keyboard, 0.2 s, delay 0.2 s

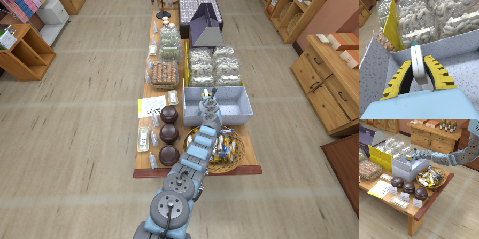R 185 793 628, -2 51 86, 100 0 2, 20. Base. Camera 1046, 0 88 48, 100 0 0

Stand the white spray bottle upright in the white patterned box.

> d1 f1 w1 z32
